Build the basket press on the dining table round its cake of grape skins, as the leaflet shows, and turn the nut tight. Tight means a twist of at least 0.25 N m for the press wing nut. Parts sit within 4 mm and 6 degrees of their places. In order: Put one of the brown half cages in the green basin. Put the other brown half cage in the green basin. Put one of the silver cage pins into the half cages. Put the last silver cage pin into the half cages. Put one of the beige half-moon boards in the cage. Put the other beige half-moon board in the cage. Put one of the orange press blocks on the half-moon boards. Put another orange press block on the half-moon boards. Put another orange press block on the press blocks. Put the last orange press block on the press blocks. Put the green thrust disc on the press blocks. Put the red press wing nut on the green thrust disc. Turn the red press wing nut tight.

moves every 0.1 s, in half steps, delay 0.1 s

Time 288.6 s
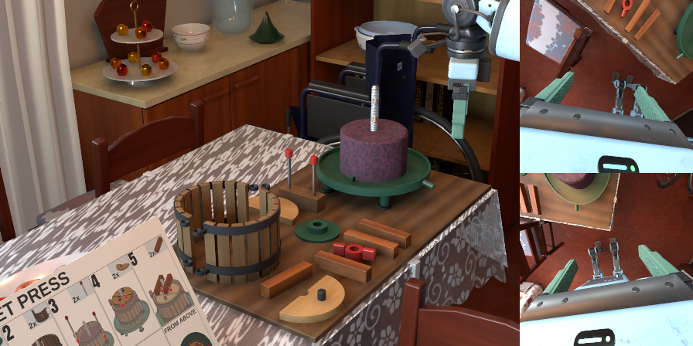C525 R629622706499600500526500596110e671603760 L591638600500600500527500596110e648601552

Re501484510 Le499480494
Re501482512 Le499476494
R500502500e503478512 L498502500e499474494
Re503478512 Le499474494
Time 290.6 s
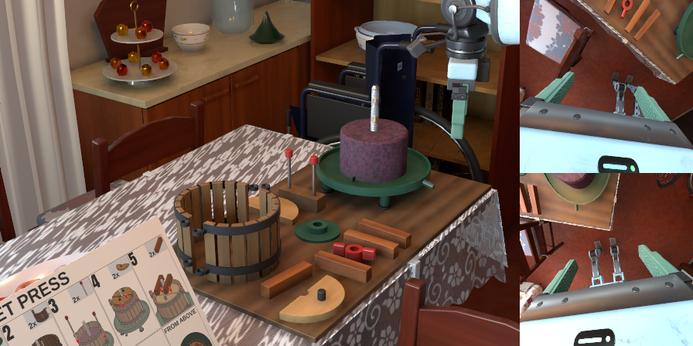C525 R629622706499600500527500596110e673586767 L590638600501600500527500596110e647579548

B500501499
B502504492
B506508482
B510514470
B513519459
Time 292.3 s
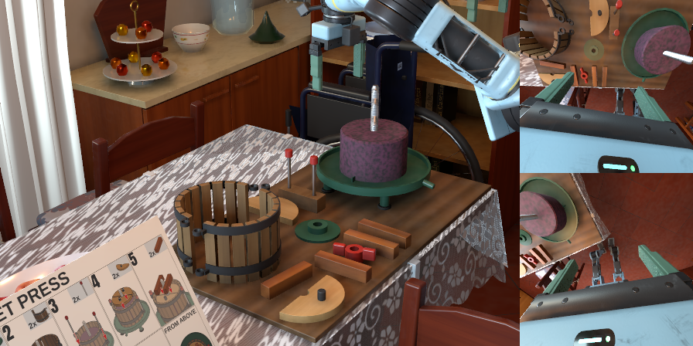C525 R632622730499600500577500564110e703585756 L540638666500600499577500564110e557579591

B512518461
B509513471
B505508483
hold
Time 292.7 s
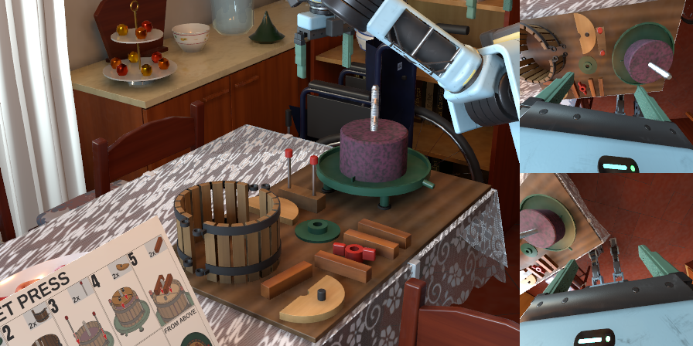C525 R635622735499600500584500554110e708585751 L535638682500600499584500554110e543579606

hold
L496508483500508500460 B500500500
L486522464500518500460
L471540438500530500460
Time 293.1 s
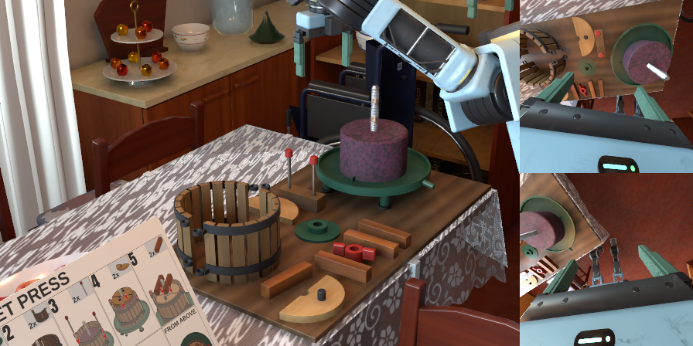C525 R635621735499600500585500553110e709585751 L535639682500600499586500551110e541580606

L463550417500540500460
L459556405500546500463
L457558400500548500500
L460556407498544500500
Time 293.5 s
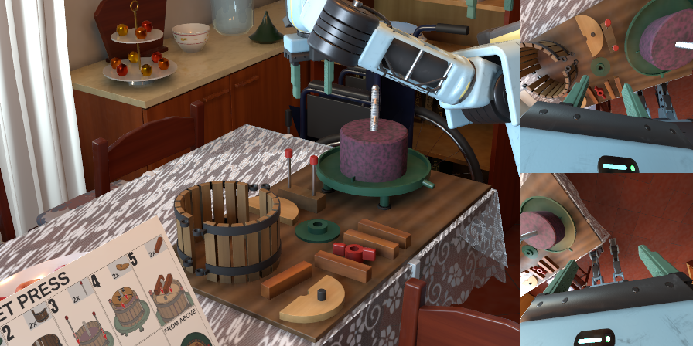C525 R635622735499600500585500553110e709585751 L527648666500600500597500526053e536594590

L465550418498540500500
L466548424498540500500
L468546426500538502500e505666474
L470546426498536502500e519640478
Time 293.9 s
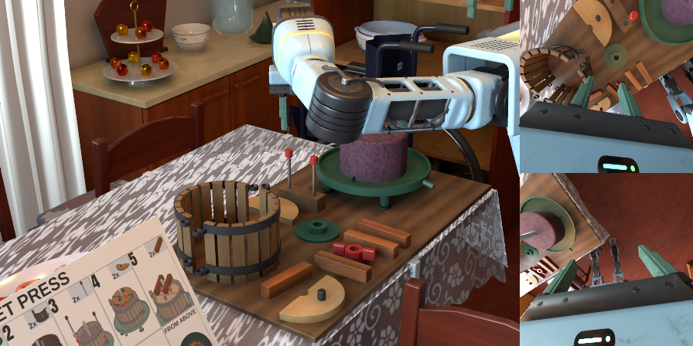C525 R635622735499600500585500553110e709585751 L519659648501600500600499494044e534624575

L468546424498534500500e529588471
L468540428498532500500e535550462
L470540428498532502500e535532462
L468542426498534502500e539528456
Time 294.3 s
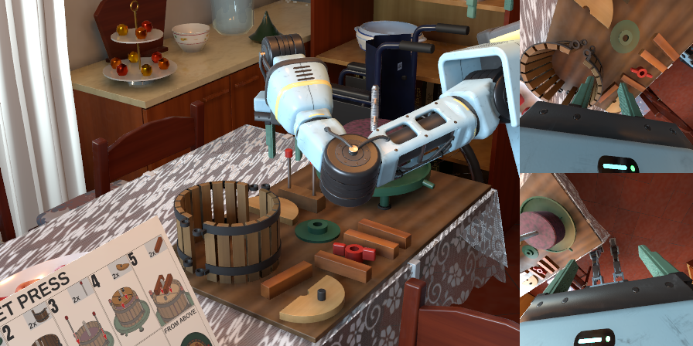C525 R635621735499600500585500553110e709585751 L512669633501600501595499469044e539646569

L465546419498538502500e541518454
L468544424498536500500e539506456
L476536443500528500500e530496465
L486528466500516502500e519494478
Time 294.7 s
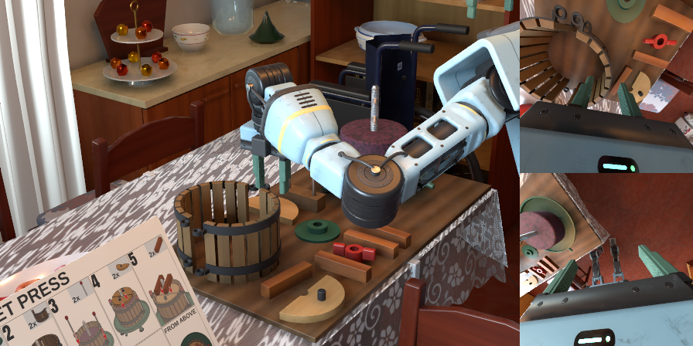C525 R635621735499600500585500553110e709585751 L505678617501600500583500445044e548651559

L494522485500508502500e512492485
L496516496e505492493
L498510500e503490494
L500506500
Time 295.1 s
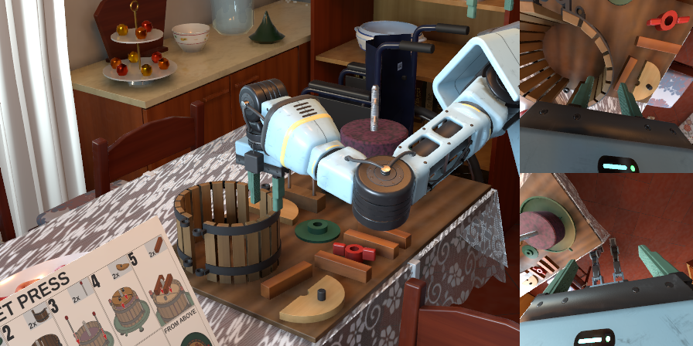C525 R635621735499600500585500553110e709585751 L503683613500600500578500438044e551649556

hold
hold
hold
L503520494498498500500
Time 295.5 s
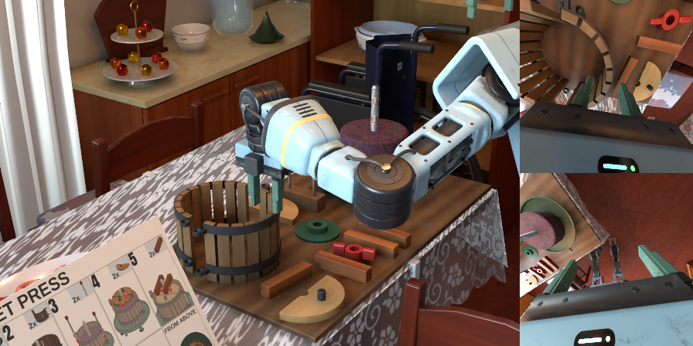C525 R635622735499600500585500553110e709585751 L503684613500600500579500438044e551648555

L505540489
L503548490
L500542496
L500526500
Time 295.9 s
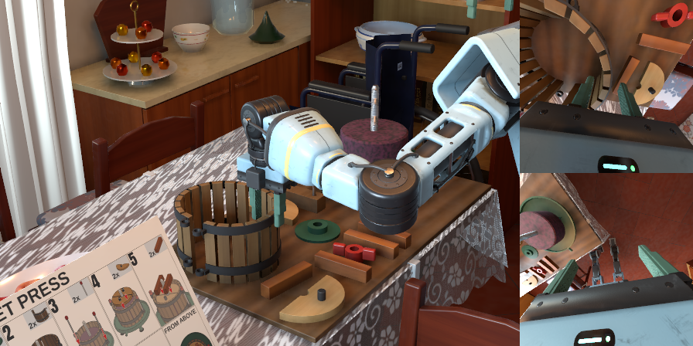C525 R635621735499600500585500553110e709585751 L503692611500600499579500439044e553650554

hold
hold
L500500500500500500460
L500500500500500500460
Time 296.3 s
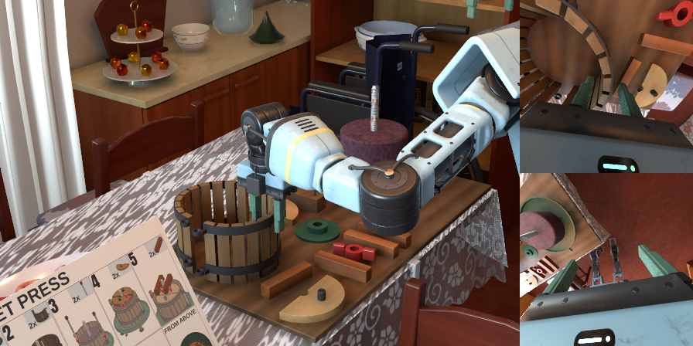C525 R635621735499600500585500553110e709585751 L503694611500600499579500439042e553651554

L500500500500500500465
hold
hold
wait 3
L500476500
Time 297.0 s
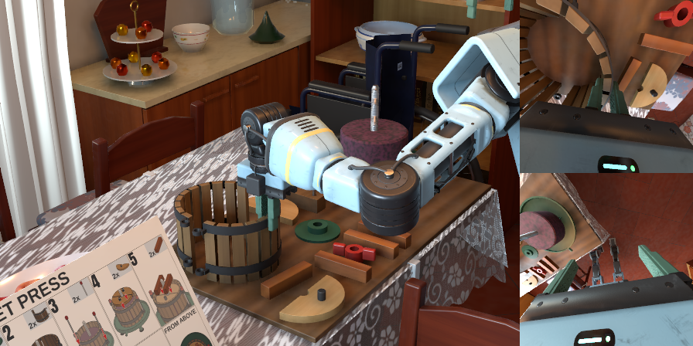C525 R635621735499600500585500553110e709585751 L503694611500600499579500439014e553651554

L500448500
L498410500e488468501
L500386500e482442500
L504382502e482438502
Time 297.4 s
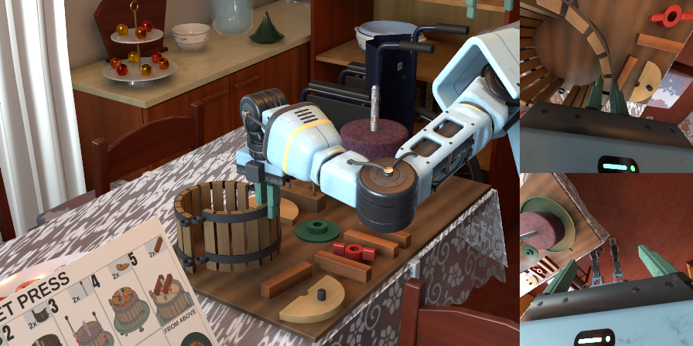C525 R635622735499600500585500553110e709585751 L503684611500600499579499439014e552648554

L513394508e483450506
L540422519e494466499
L571448532e500480496
L595464545e500490498
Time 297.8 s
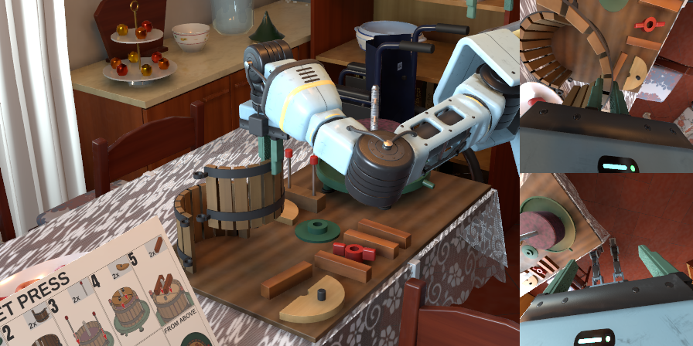C525 R635622735499600500585500553110e709585751 L507663612500600499579499439014e549637555

L608468555e494494503
L614470561
L613472565
L610472573
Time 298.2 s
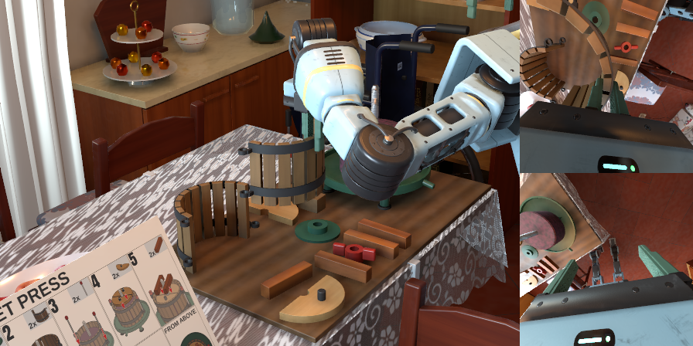C525 R635622735499600500585500553110e709585751 L529656623500600499579499439014e547635556

L606474577
L603476582
L601478586502498500500
L596482590
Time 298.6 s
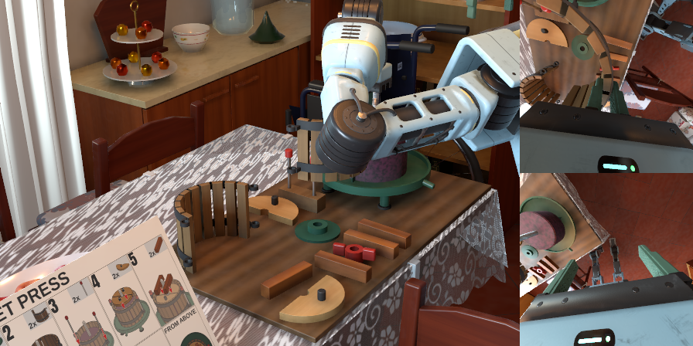C525 R635621735499600501585500553110e709585751 L552651638500600499579499439014e537627570

L594486593
L587496599e467438643
L584502606e482444657
L580508612e498452659
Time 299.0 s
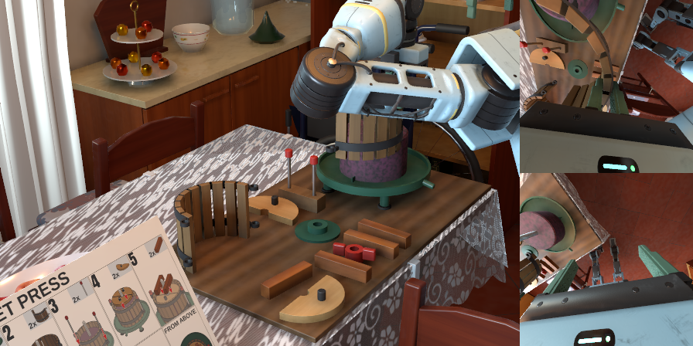C525 R635621735499600501585500553110e709585751 L572649657500600499579500439014e528613598

L572508611e513460648
L561508600e522472627
L547508582e523482597
L528516554504500500500
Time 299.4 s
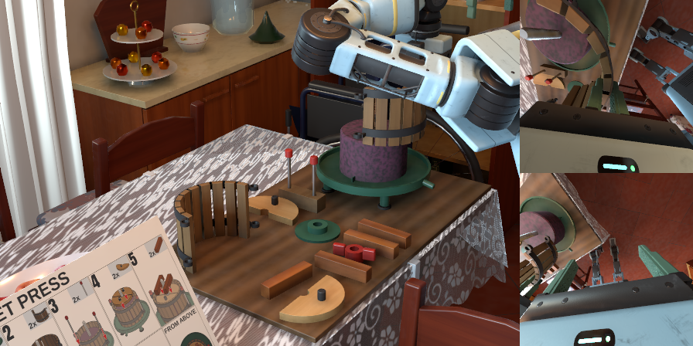C525 R635622735499600500585500553110e709586751 L588651679500600499579499439014e530605629

L515528528
L505556511
L500580504e493538511
L498580502e491544509
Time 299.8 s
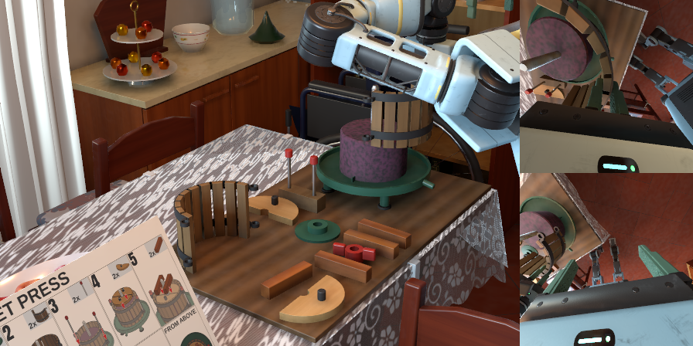C525 R635621735499600500585500553110e709585751 L593659686500600500579500439014e532606638

L498564500e497534510
L500540500
L502524500
L500514500
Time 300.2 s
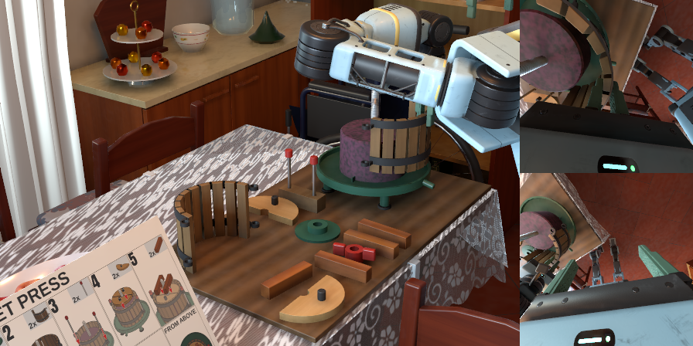C525 R635621735499600501585500553110e709585751 L593673687501600500579500439014e531613640

L498506500
L500500500
hold
L500498500
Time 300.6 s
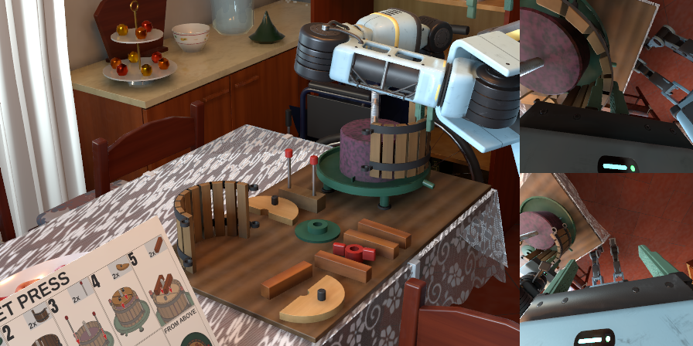C525 R635622735499600500585500553110e709585751 L593675687501600500579500439014e531614640

hold
L498500502
L493510509500498502500e502498504
L486522515e502494502
L486526513e502496502
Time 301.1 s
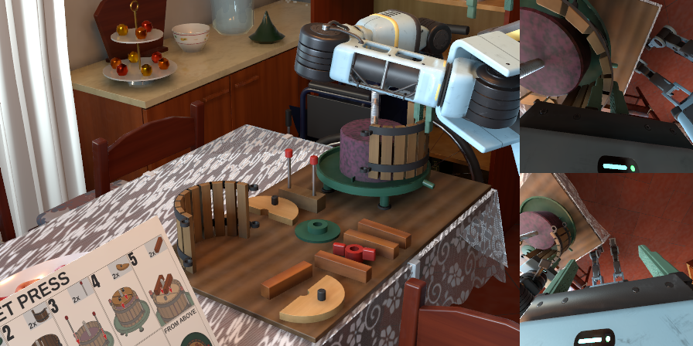C525 R635622735499600500585500553110e709585751 L592677688500600500580500440014e531615640

L489524509
L489516507
L489504509
L484500512
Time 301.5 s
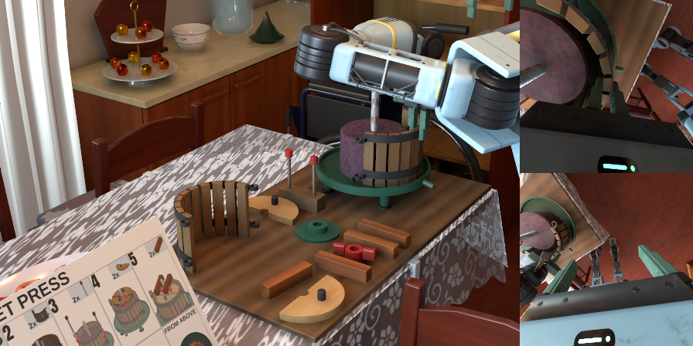C525 R635621735499600500585500553110e709586751 L589682690500600500580500440014e531615641

L478498516
L478498514
L483498510
L491498507
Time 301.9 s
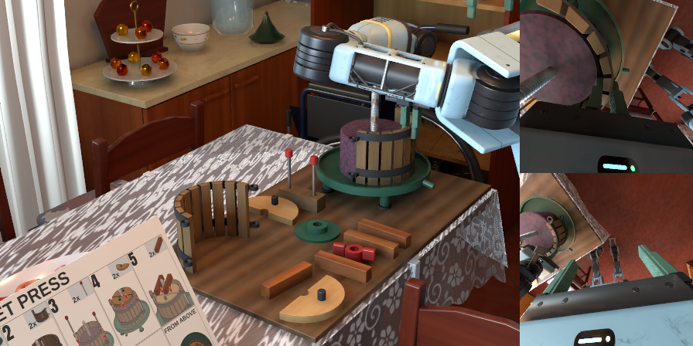C525 R635621735499600500585500553110e709586751 L585682693500600499580499440014e530615640

hold
hold
hold
L500500500500500500522
hold
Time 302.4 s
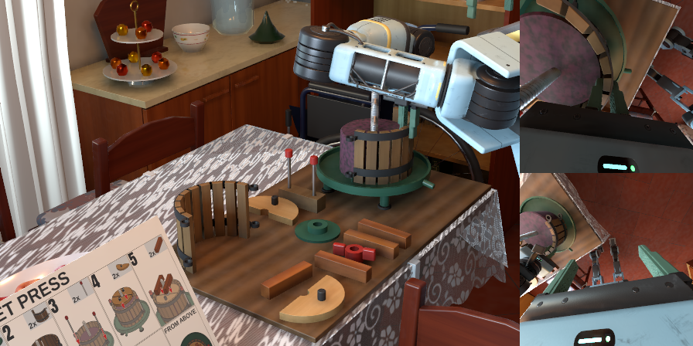C525 R635622735499600500585500553110e709586751 L584682693500600500580500440014e530615640

hold
hold
hold
hold
L500488500
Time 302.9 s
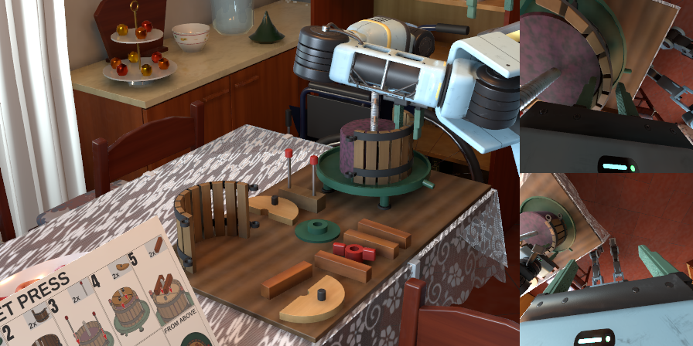C525 R635622735499600500585500553110e709586751 L584682693500600499580500440036e530615640

L500464500
L494450497500500500508
L481452490e495486473
L460466481e487502454
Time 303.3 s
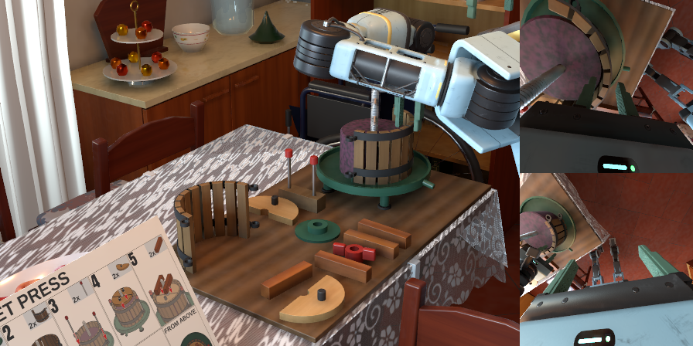C525 R635622735499600500585500553110e709586751 L584676693500600500580500440038e531612638

L433484470
L408496459
L391502451
L381504446500500500500e491528388
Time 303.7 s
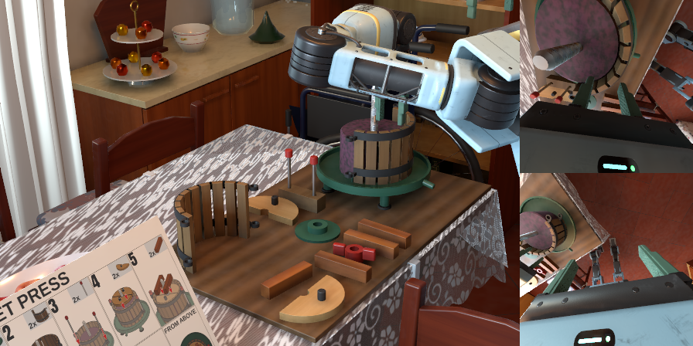C525 R635622735499600500585500553110e709586751 L571671688500600500580500440044e527613624

L379506446e498534397
L381510448e504532412
L381514448
L379514448
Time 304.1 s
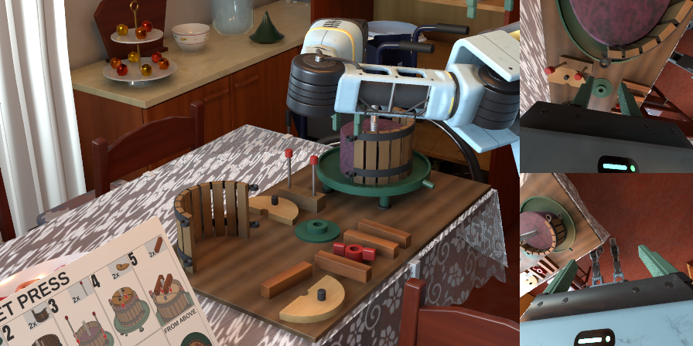C525 R635622735499600500585500553110e709586751 L545672677501600500580499440044e526619602

L379514446
L381512448
L379512448
L379514448
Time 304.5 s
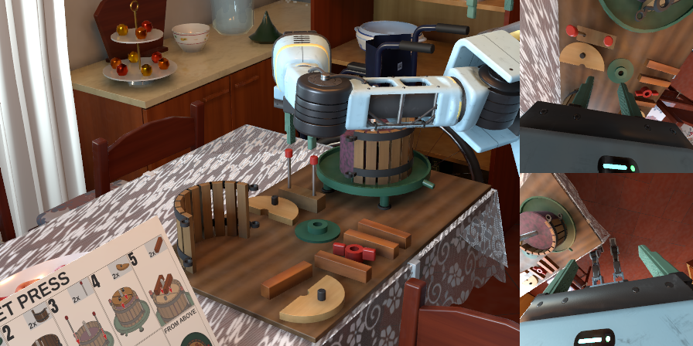C525 R635621735499600500585500553110e709586751 L519675666501600500580499440044e528623589

L379514448
L379514448500502500500
Re502500500 L379512448e494506517
L381512450
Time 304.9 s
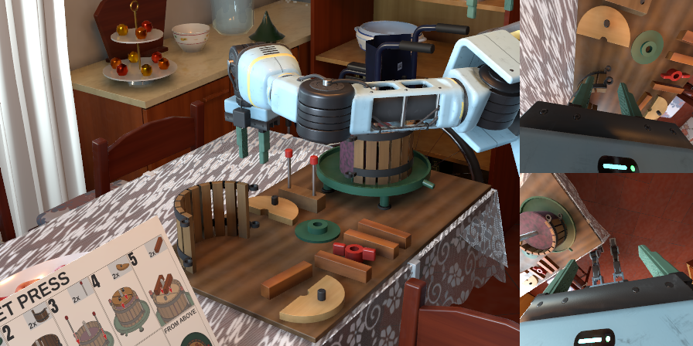C525 R635621735499600500585500553110e709586751 L493678655501600500579499439044e529624587

L387514453
L400510460
L425510471
L452512482
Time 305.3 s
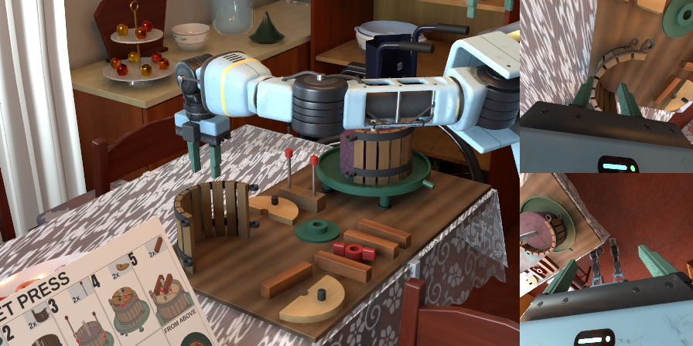C525 R635621735499600501585500553110e709585751 L469681645502600500579499439044e527624595

L475516493
L490516501
L498512502
L500506502
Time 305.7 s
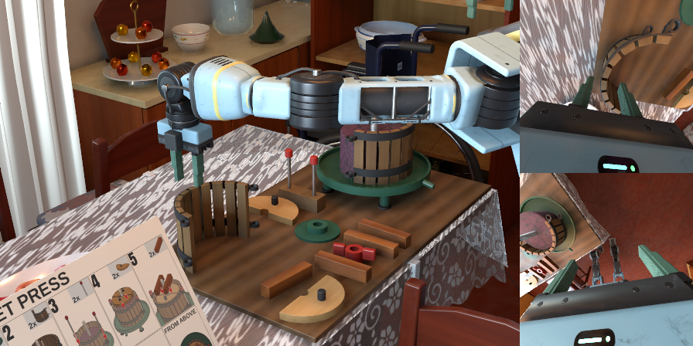C525 R635621735499600501585500553110e709585751 L462684642501600500579499439044e526625600

hold
hold
hold
L498520502498500500500
L498540504e498498514
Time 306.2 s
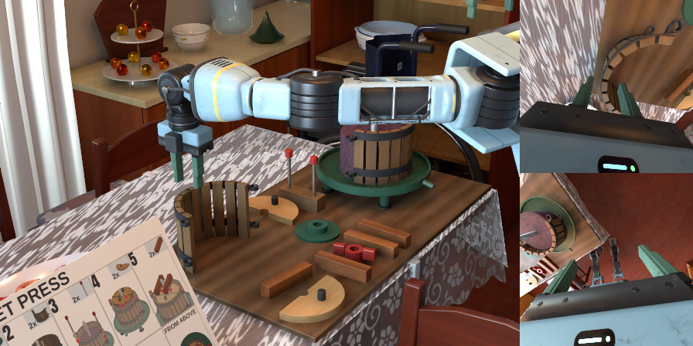C525 R635621735499600500585500553110e709586751 L462685643501600500579499439044e526625600

L498548504e498496516
L498540504500500502500
L500524500
L500508500
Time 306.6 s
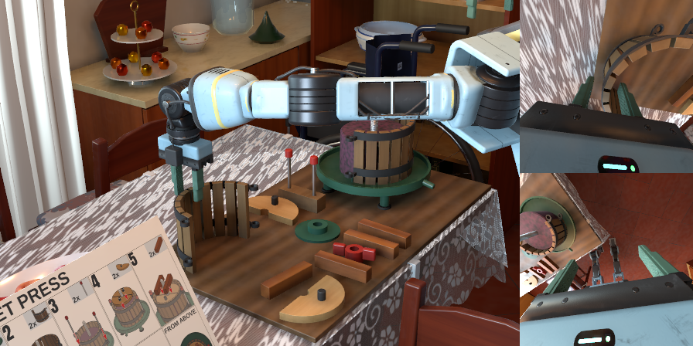C525 R635622735499600500585500553110e709585751 L462694643501600499579499439044e525625603

hold
L500500500500500500460
L500500500500500500460
L500500500500500500463
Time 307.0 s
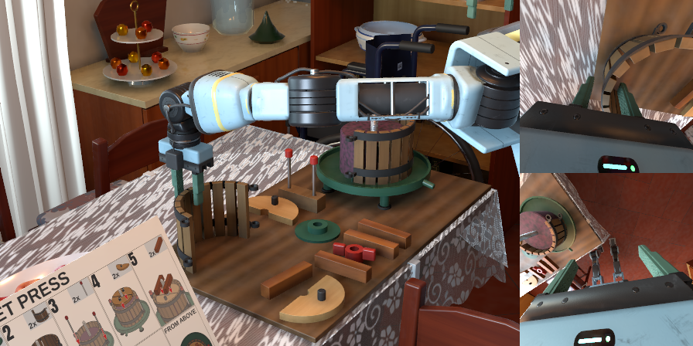C525 R635622735499600500585500553110e709585751 L462695643500600499579499439037e525626603

hold
hold
hold
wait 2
L504478502
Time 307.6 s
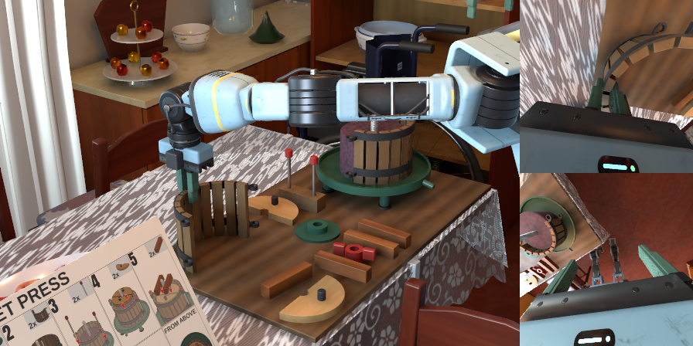C525 R635621735499600500585500553110e709585751 L462695643500600499579499439014e525626602

L509454511
L530434534
L552426556
L566424572
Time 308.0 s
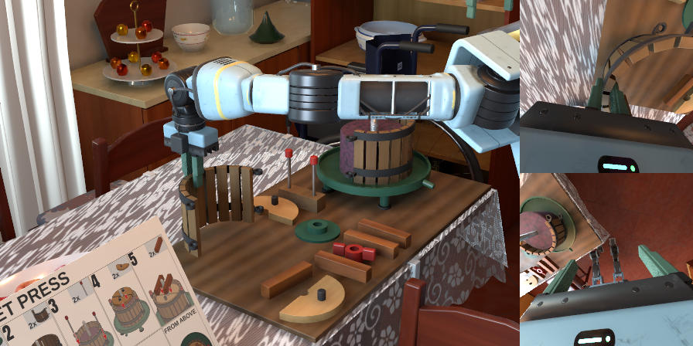C525 R635621735499600500585500553110e709585751 L466685648500600499579499439014e526623600

L572426579
L575426581
L575426581
L577428583
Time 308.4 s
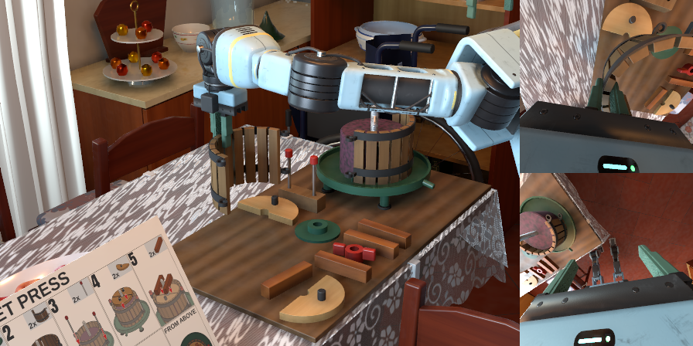C525 R635622735499600500585500553110e709585751 L481670664500600499579500439014e527616601

L579432586
L581446588e502474549
L582458590e504476555
L586468592
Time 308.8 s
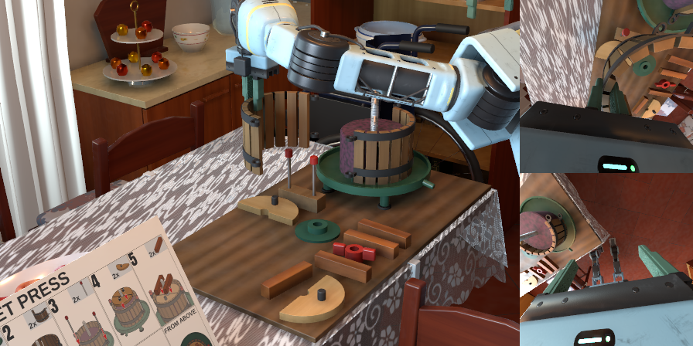C525 R635622735499600500585500553110e709585751 L499657682500600499579499439014e527609609

L586472594
L588482595
L590490595
L588496595
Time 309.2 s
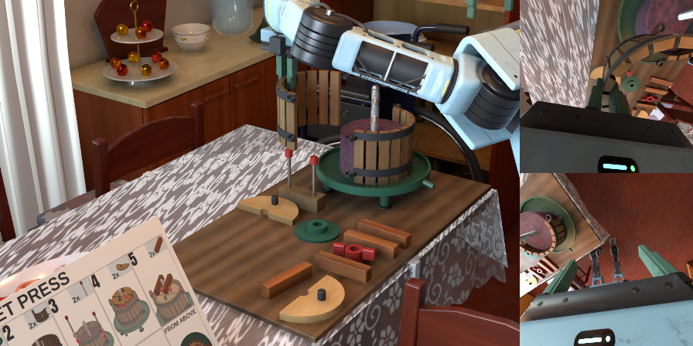C525 R635622735499600500585500553110e709585751 L518653702500600499579499439014e530603624

L586496592e526490586
L579496586
L570500574
L548510552502502500500
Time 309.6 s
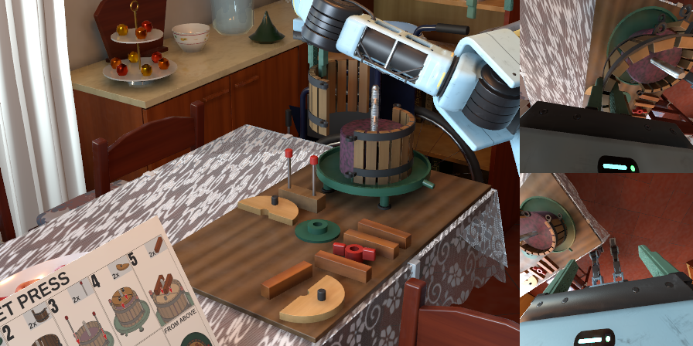C525 R635622735499600500585500553110e709585751 L536653721500600499579499439014e535600642

L527528529e505520527
L509556509e491538511
L502578502e487542505
L498578500e490534501
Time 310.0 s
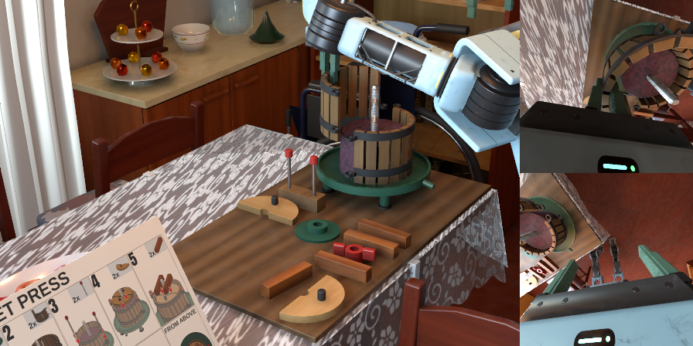C525 R635621735499600501585500553110e709586751 L542662727500600500579500438014e538604649

L500562498
L500538498
L502522498
L500512500
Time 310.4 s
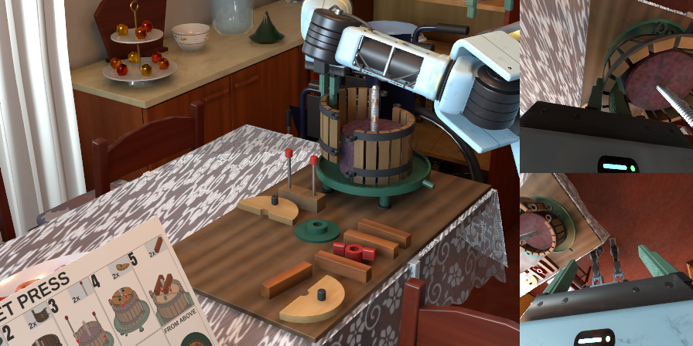C525 R635621735499600500585500553110e709586751 L542674727500600500579500438014e536610650

L500508500
hold
L500498498498500498500
hold
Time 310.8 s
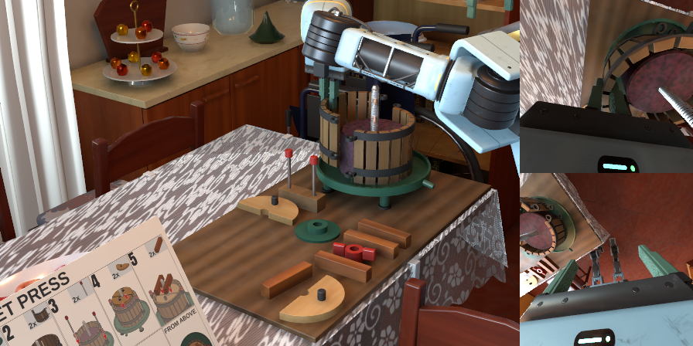C525 R635622735499600500585500553110e709586751 L541676727500600500579500438014e536611650

hold
L509510495
L515520490498500500500
L513526489
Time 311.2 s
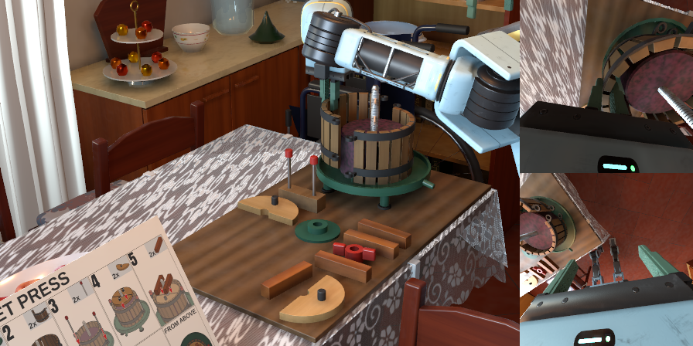C525 R635622735499600500585500553110e709586751 L543678726501600499579499438014e536611650

L511524491
L509516491
L511504491
L517498488
